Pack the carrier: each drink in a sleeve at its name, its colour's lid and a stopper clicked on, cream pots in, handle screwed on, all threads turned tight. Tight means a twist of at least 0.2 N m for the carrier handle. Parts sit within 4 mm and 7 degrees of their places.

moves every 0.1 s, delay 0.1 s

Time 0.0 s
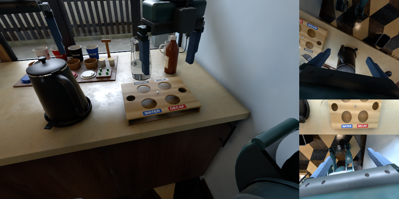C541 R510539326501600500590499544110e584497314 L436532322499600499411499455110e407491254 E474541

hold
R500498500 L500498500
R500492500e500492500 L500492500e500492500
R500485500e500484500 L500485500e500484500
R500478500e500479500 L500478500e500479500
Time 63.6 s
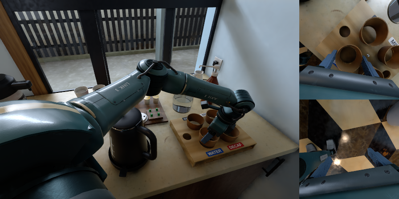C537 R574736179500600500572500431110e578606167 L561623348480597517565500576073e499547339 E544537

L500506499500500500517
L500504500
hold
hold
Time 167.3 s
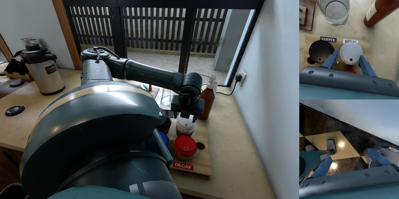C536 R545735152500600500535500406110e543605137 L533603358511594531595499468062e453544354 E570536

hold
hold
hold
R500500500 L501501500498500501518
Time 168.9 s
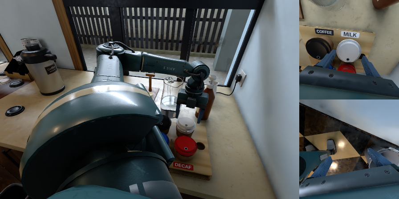C536 R545735151500600500535500406110e543605137 L539608360495599490594501466080e468540359 E570536

hold
hold
L499504500500500501500
L499508500499500501500
L499509500
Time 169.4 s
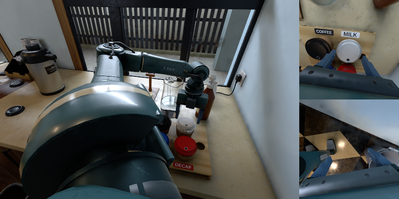C536 R545735151500600500535500406110e543605137 L539610360494599489594502466080e468540359 E570536

L500509500500500500497
L500508500
L500506500500500500497
hold
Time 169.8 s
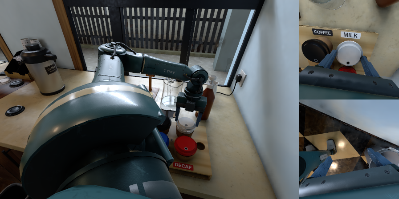C536 R545735152500600500535500406110e543605137 L539613360494599489594502466074e469540360 E570536

L500501500500500500497
hold
L500500500500500500497
L500500500500500500497
L500500500500500500497
L500499500500500500497
L500496500500500500497
L499492500500500500497
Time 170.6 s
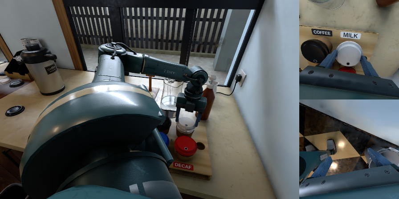C536 R545735152500600500535500406110e543605137 L539612360494599489594502466071e469540360 E570536

L499490499501499499497
L499490498503498499500
L499490496505497498497
L498490495506497497500
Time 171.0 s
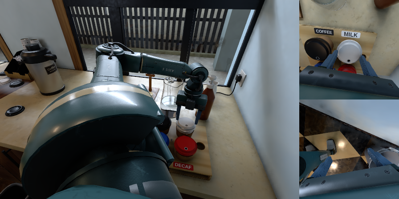C536 R545735151500600500535500406110e543605137 L539608359496600493595501469065e466541359 E570536

L498492496505498497497
hold
hold
L501503501501500500517
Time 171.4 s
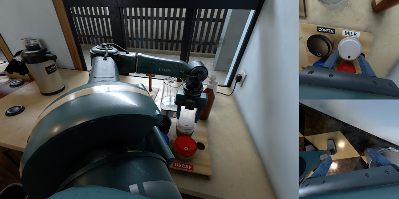C536 R545735151500600500535500406110e543605137 L538606358499600498596500470062e464541358 E570536

L501505502502500499500
L500507503
L500507503
L501505502
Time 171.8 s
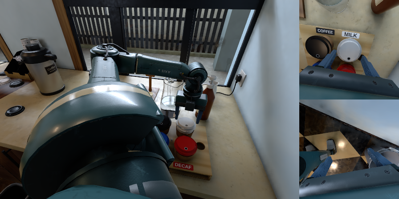C536 R545735152500600500535500406110e543605137 L538608359500600500596500470079e464541358 E570536

hold
hold
hold
L499504500
L499507499501500501497
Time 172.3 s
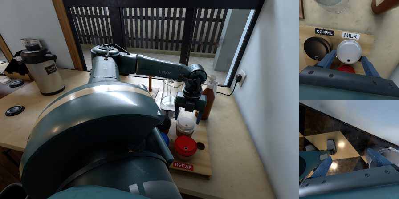C536 R545735151500600500535500406110e543605137 L539610359500600500595500470079e464541358 E570536

L499508499
L500506500500500500497
L500504501
L500501500500500500497
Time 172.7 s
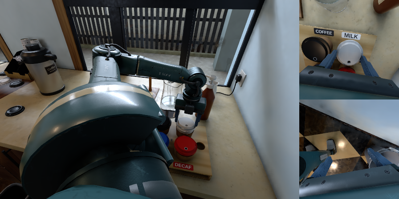C536 R545735152500600500535500406110e543605137 L538612359500600500596500470073e465541359 E570536

hold
L500500500500500500497
hold
L500500500500500500497
